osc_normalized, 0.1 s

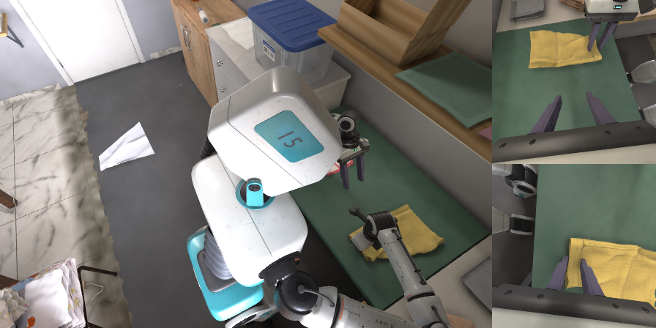R 416 -180 455, 14 1 -99, 99 4 14, 30. L 511 27 540, 2 -47 -88, -100 -4 0, 62. Base. Camera -81 -307 1452, 23 54 -81, 90 -44 -4

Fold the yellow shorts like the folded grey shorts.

[0.006, 0.000, 0.002, -0.003, -0.015, 0.000, 0.61, 0.000, 0.000, 0.000, 0.000, 0.000, 0.000, 0.04, 0.000, 0.000, 0.000]
